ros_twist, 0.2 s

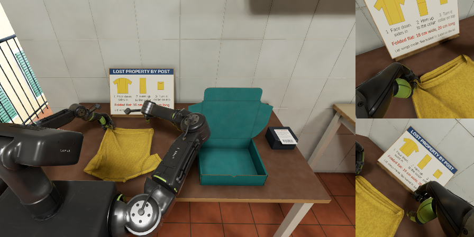R 667 -126 915, 25 5 -97, 95 17 26, 34, tips 15 22 124, 21 71 126, 4 71 125, -12 72 122, -27 74 109. L 665 104 837, -13 -43 -89, -99 8 11, 0, tips 15 -53 118, 23 -60 127, 4 -56 126, -12 -50 121, -27 -52 109. Base. Camera -219 -316 1572, 80 2 -60, 2 -100 -1

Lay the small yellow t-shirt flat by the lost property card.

right_twist: {linear: {x: 0.000, y: -0.002, z: 0.000}, angular: {x: 0.00, y: 0.00, z: 0.00}}
right_gripper: {position: 0.034}
right_thumb: {thumb_x: 0.000, thumb_y: 0.000, thumb_z: 0.000}
right_index: {index_x: 0.000, index_y: 0.000, index_z: 0.000}
right_middle: {middle_x: 0.000, middle_y: 0.000, middle_z: 0.000}
right_ring: {ring_x: 0.000, ring_y: 0.000, ring_z: 0.000}
right_little: {little_x: 0.000, little_y: 0.000, little_z: 0.000}
left_twist: {linear: {x: 0.012, y: 0.003, z: -0.006}, angular: {x: 0.20, y: -0.01, z: -0.11}}
left_gripper: {position: 0.000}
left_thumb: {thumb_x: 0.000, thumb_y: 0.000, thumb_z: 0.000}
left_index: {index_x: 0.000, index_y: 0.000, index_z: 0.000}
left_middle: {middle_x: 0.000, middle_y: 0.000, middle_z: 0.000}
left_ring: {ring_x: 0.000, ring_y: 0.000, ring_z: 0.000}
left_little: {little_x: 0.000, little_y: 0.000, little_z: 0.000}
cmd_vel: {linear: {x: 0.000, y: 0.000}, angular: {z: 0.00}}
